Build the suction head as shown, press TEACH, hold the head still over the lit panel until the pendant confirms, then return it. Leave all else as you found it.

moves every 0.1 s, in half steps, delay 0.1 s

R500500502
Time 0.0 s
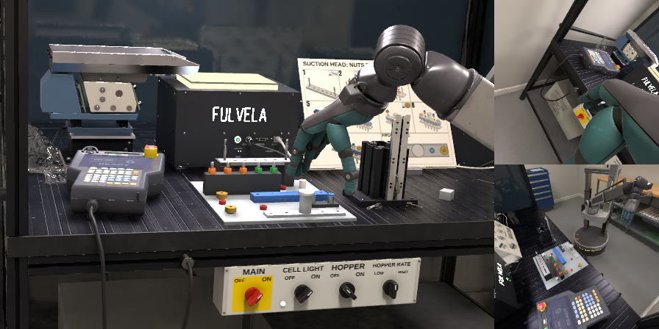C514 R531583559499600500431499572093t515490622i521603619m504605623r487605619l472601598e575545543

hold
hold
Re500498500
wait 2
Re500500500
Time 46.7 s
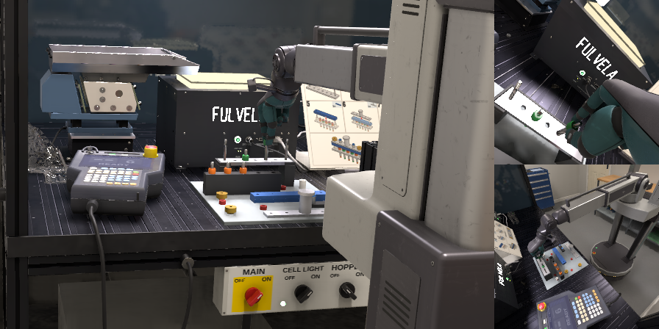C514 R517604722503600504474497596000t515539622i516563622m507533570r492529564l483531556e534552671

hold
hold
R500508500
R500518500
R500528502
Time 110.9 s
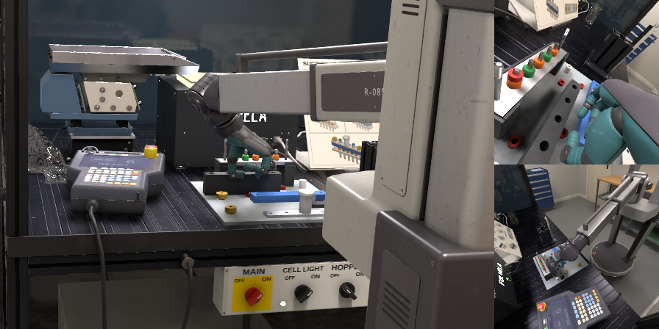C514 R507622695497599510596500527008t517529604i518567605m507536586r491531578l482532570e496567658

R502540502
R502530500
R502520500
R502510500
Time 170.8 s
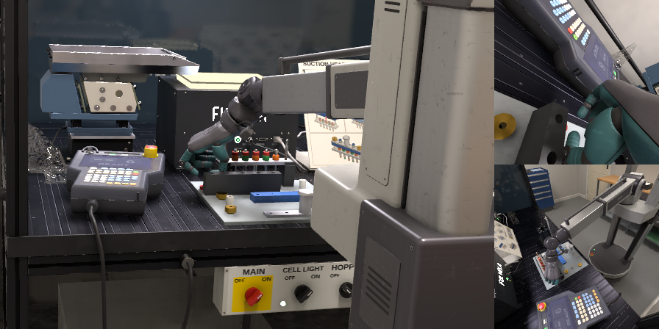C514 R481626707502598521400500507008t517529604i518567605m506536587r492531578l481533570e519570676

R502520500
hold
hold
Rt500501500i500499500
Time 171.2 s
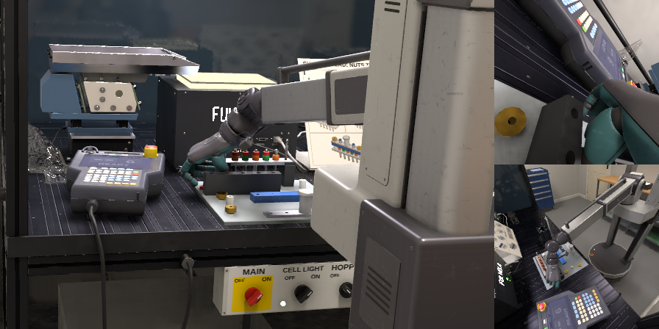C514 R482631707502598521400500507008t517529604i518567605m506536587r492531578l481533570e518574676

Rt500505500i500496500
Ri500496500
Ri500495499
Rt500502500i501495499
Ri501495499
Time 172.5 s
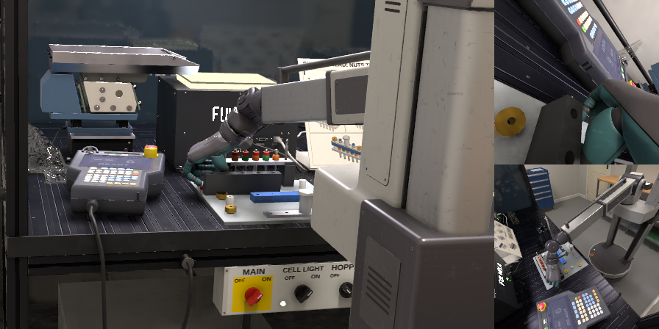C514 R482630707502598521400500507000t518536604i519557603m506535584r492530575l482532567e518574676

Rm500498496r500499496l501499496
Rm500499496r500499496l501499496
Rm500499496r500499496l501499496
R502498500m500499496r500499496l501500496
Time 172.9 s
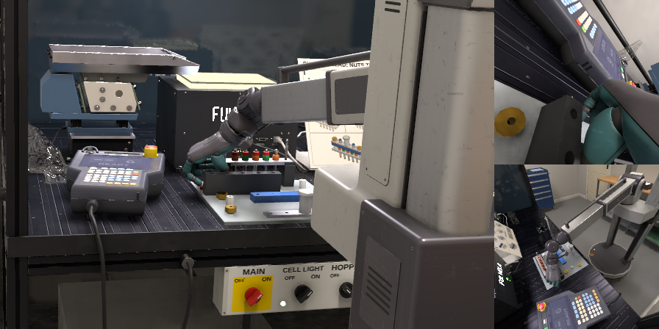C514 R481630707502598521400500507000t518536604i519557604m507533579r492529571l483531562e518574676

R502478500m500499496r500499496
R504450503m500499496r500499496l500500498
R511424506t499504497i501493496m500499496r500500496l500500498
R522410510500502500500
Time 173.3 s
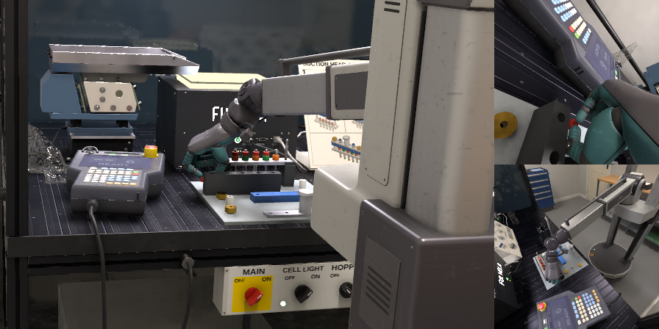C514 R482623707502598521400500507000t518536604i519558604m507532574r492528567l483530558e519570676

R534414515500508500500m500500497
R543428519498516500500
R550448524498526500500m500501498r499501498
R554462527500532500500
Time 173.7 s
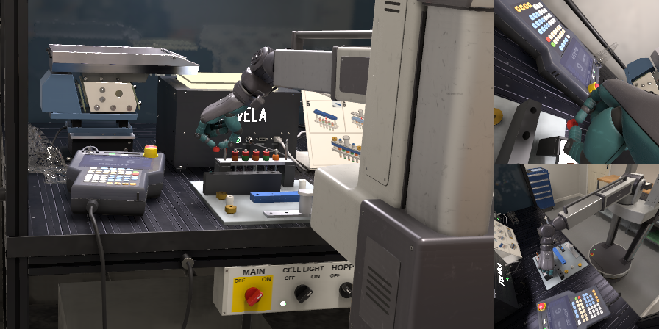C514 R489607710503598520401500516000t518536604i519558604m507532571r492528565l483530557e524555676

R558474528500536500500
R566478529500536500500
R573484533500536500500
R575490535500536500500
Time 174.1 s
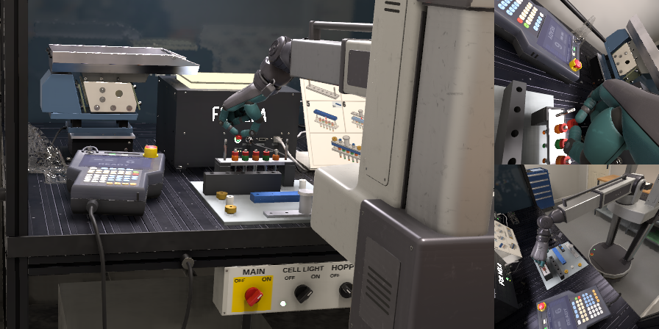C514 R502601716508598519409500540000t518536604i519558604m507532570r492529565l483531557e532549676

R576492537500538498500
R573494535500536498500
R566508529502532498500
R552524524502526498500
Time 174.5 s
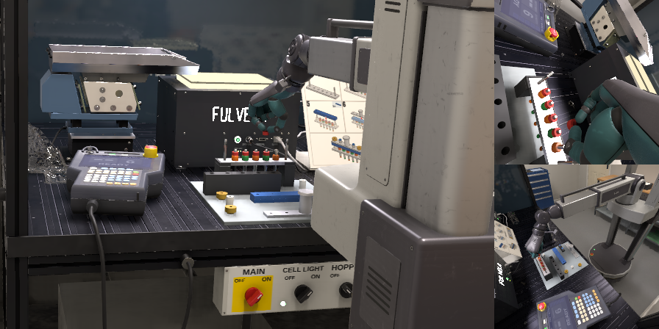C514 R518600723513598516422500563000t518536604i519558604m507532570r492529565l483531557e541548677

R531536516500514498500
R513538507
R504524503
R500508500500500500500
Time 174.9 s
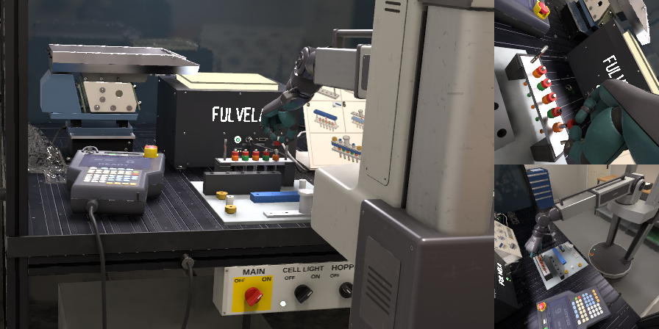C514 R524607726515598515428500570000t518536604i519558604m507532570r492529565l483531557e545553678

hold
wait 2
R500502502
R499504504
R499506504
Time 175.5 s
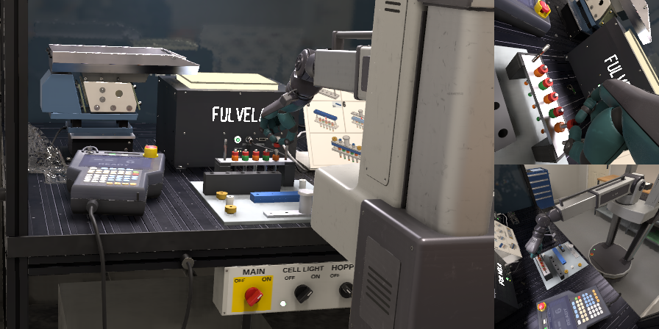C514 R524607726515598515428500570000t518536604i519558604m507532570r492529565l483531557e545554678

R500506502
R500506500
R502506500
R502508500
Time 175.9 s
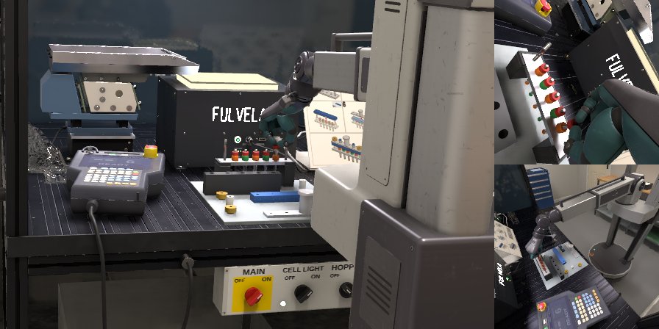C514 R523609726515598515428500570000t518536604i519558604m507532570r492529565l483531557e545555678

R502508502
R500510502
R500508500
hold
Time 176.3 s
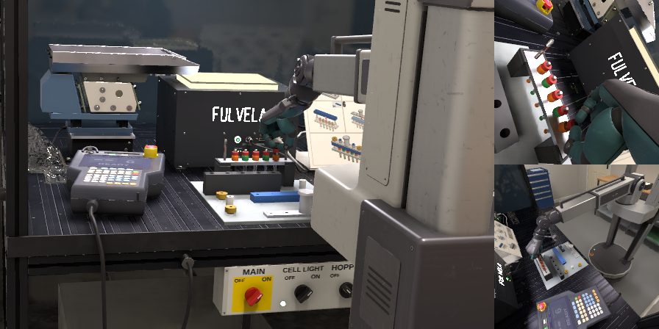C514 R523611726515598515428500570000t518536604i519558604m507532570r492529565l483531557e545557678

R502502500
Rt500503497i502493495r500500498
hold
Rt499502499i501494496
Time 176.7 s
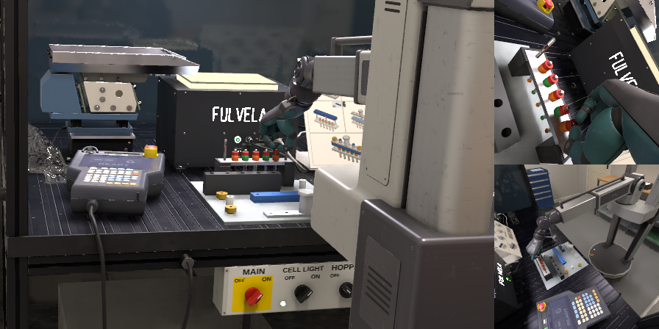C514 R523611726515598515428500570000t518536604i519558604m507532570r492529565l483531557e545557678

Rt499501499i500498499r500500499
Rt499500500i499501501r500500501
Rt500499500
Ri499502501
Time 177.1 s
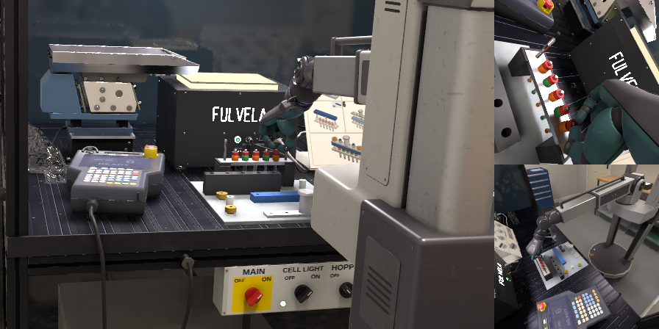C514 R523611726515598515428500570000t517536605i519558604m507532570r492529565l483530557e545557678

Rt500497500i499504501m500500503r500500503l500500502
Rt500494499i499507500m500499507l500500505
Rt500492499i499508500m500502508r499502506l499501510
Rt500495500m500501506r499502506l499501507
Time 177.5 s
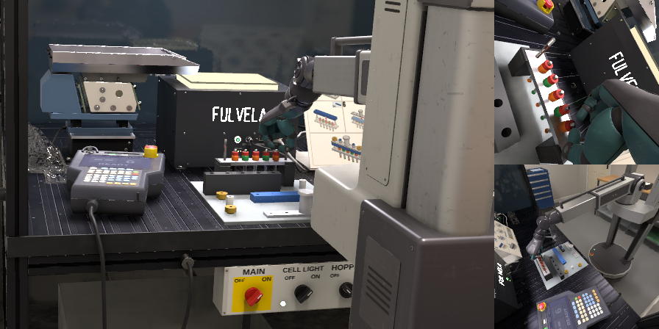C514 R523611726515598515428500570001t518531604i518563605m507532575r492529568l483530560e545557678

Rt500498500m500504507r499502505l500501504
Rm499503508r500501503l500501502
Rr500501503l500501502
Rm500501504l500501502
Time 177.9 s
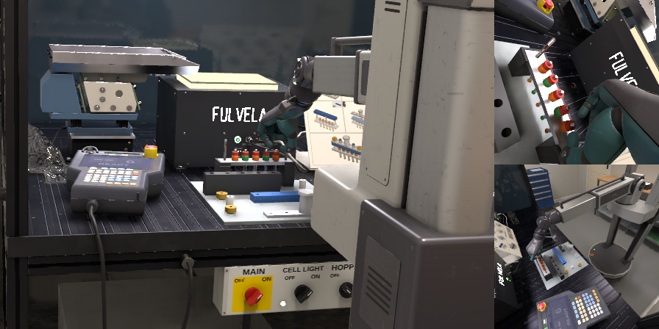C514 R523611726515598515428500570009t518528604i518568605m506536584r491531575l482531566e545557678

Rr500500503l500501504
hold
R500496502r500500501
R500476502
R502450500
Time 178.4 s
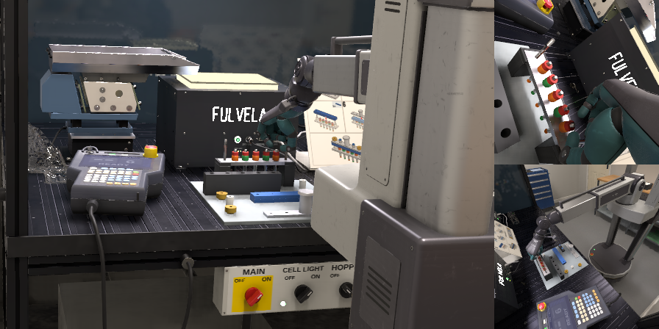C514 R523610726515598515428500570009t518528604i518568605m507536586r491531578l482532570e545557678

R506424499
R511416496500502500500
R517440495497512506500
R524476494492520511500
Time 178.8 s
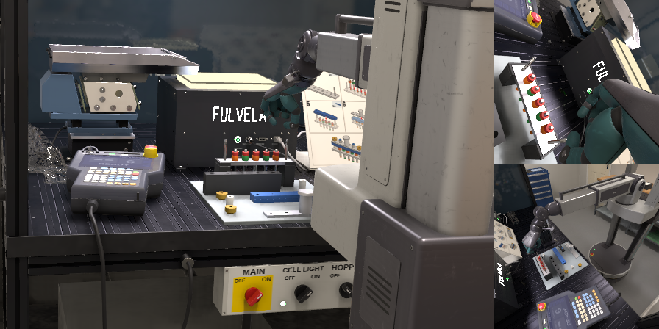C514 R525595725514598515429500571009t518528604i518568605m507536586r491531578l482532570e546545678

R528508493489526514500
R528526493489530516500
R530542492489530516500
R532552492487530514500
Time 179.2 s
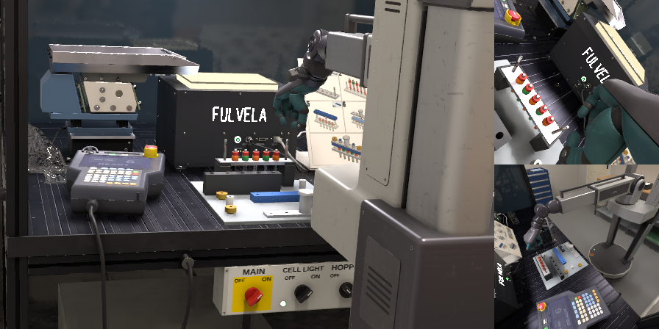C514 R530597723505600505445499583009t518528604i518568605m507536586r491531578l482532570e550545676

R533556490487530514500
R534558490489530514500
R532556492491528515500
R526556493491526513500
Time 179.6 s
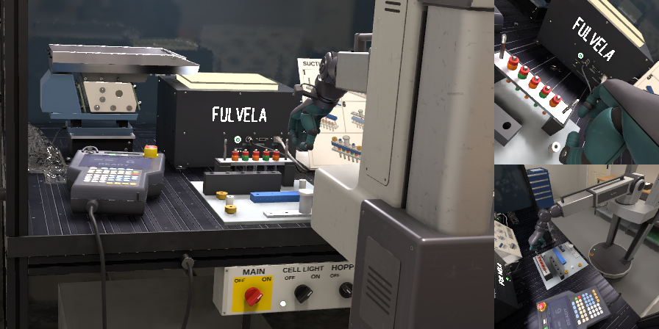C514 R537609721495600496464501593009t518528604i518568605m507536586r491531578l482532570e556554674

R517548495494516509500
R509540498
R504522501
R502508500
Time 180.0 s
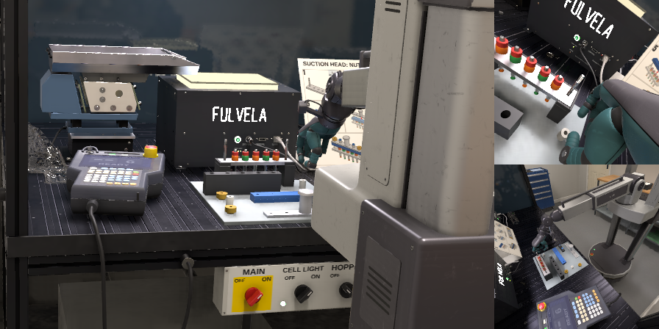C514 R539619720488599494473503596009t518528604i518568605m507536586r491531578l482532570e560563673

hold
hold
R500518502498500498500
R500538502
R500546502
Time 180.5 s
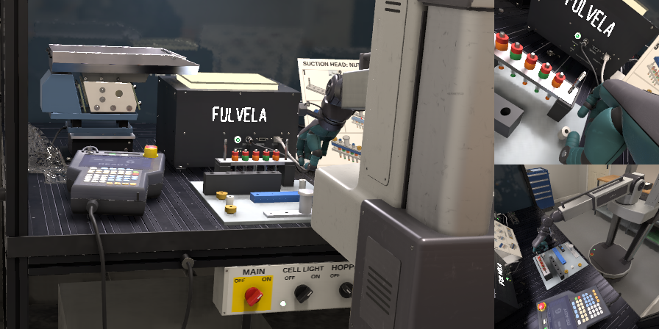C514 R539620720489599494473503596009t518528604i518568605m507536586r491531578l482532570e560565673

R502542500
R502530500
R500520500
R500510502
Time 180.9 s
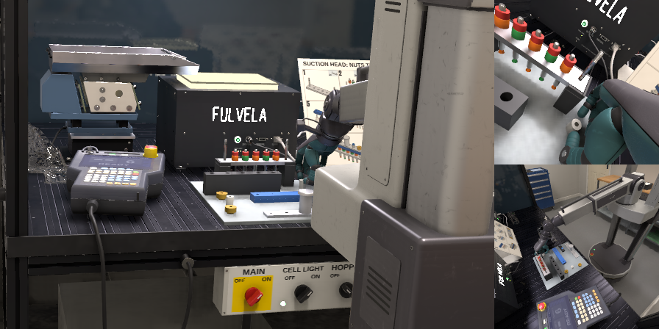C514 R539629720490599493473504596009t518528604i518568605m507536586r491531578l482532570e560572674

hold
hold
Rt500503500i500497500
Rt500505500i501496500
Ri501496500
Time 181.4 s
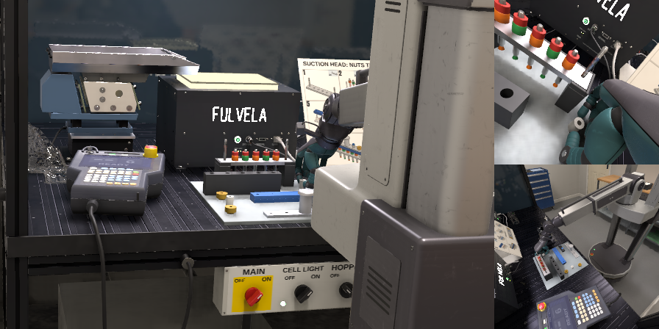C514 R539630720490599493473504596008t518528604i518567605m507536586r491531578l482532570e559573674

Ri501495499
Ri500495499
Rt500501500i500495499
Ri500498500
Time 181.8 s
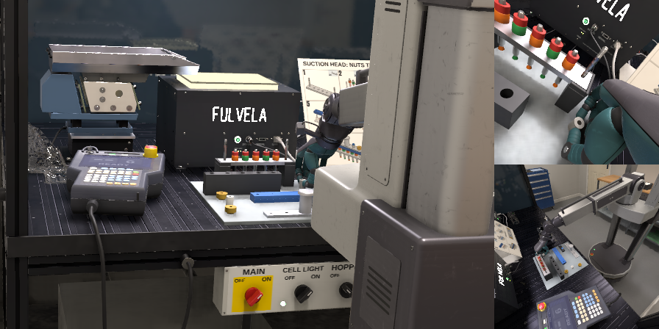C514 R539630720490599493473504596001t518533604i519561604m507536586r491531578l482532570e559573674

Rt500501499i500499499r500500499
Rt501503498i501497498m500499497r500499496l501499498
Rt500505497i501494497m500498496l502499496
Rm500498496r500499496
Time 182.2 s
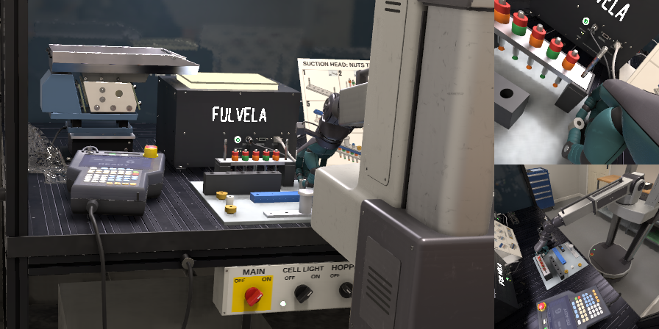C514 R539630720490599493473504596000t518533604i519560604m507536586r491531577l482532570e559573674

Rt500506498i501493497m500498496r500499496l502500496
Rm500498496r500499496l501499496
Rm500499496r500499496l501499496
Rm500499496r500499496l501499496
